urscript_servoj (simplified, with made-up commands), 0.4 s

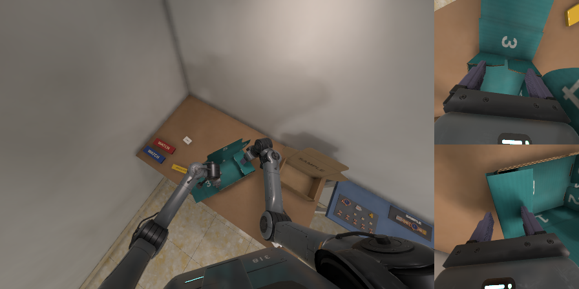R joints 2 -11 26 83 -29 -88 -10, 404 -250 88, -4 23 -97, -24 94 24, 60. L joints 16 2 -47 72 -57 -74 26, 346 -26 85, 0 -1 -100, 97 25 0, 85. Torso joints 662. Base. Camera 215 -14 969, 35 -9 -93, -24 -97 0
right: servoj([0.0377, -0.1839, 0.4506, 1.4525, -0.5098, -1.5437, -0.1768])
right: rq_move(92)
left: servoj([0.2823, 0.0363, -0.8228, 1.2545, -0.9978, -1.2915, 0.4609])
left: rq_move(25)
set_torso([0.662])
set_base([0.000, 0.000, 0.0000])

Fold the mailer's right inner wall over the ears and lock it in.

right: servoj([-0.1163, -0.1470, 0.2836, 1.5336, -0.4400, -1.2739, -0.1144])
left: servoj([0.2822, 0.0489, -0.8562, 1.2436, -0.9652, -1.2712, 0.4568])
left: rq_move(22)
set_torso([0.661])
set_base([0.000, 0.000, 0.0004])
